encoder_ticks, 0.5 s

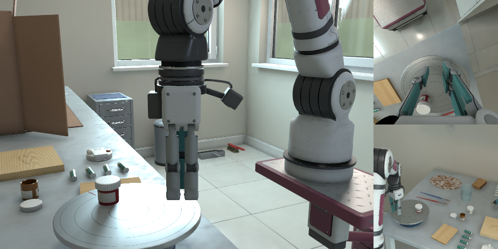R joints -15 22 9 107 -4 51 50, 789 182 109, 0 0 -100, 41 91 0, 30. Torso joints 245. Camera 993 658 319, -40 -89 -23, -91 41 -1
1879,2298,2154,3264,1999,2632,2622,30,245

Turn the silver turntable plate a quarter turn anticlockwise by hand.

1880,2320,2153,3288,1997,2583,2617,31,245
